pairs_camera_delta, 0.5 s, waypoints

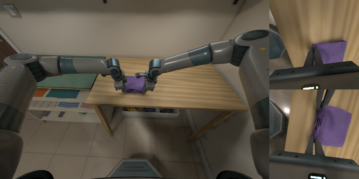R 67 12 739, -17 49 86, 0 -87 49, 8. L -70 8 743, 16 49 86, 0 -87 50, 7. Base. Head 0 48. Camera 577, 0 -67 -74

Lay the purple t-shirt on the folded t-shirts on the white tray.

R: position x=+1 y=-9 z=-5 rotation rx=-0.1 ry=+0.2 rz=-0.1 grip=-3 | L: position x=-1 y=-8 z=-5 rotation rx=-0.1 ry=-0.1 rz=+0.1 grip=-2 | base forward=+0 left=+0 turn_left=+0.0 | head pan=+0.1 tilt=+0.0
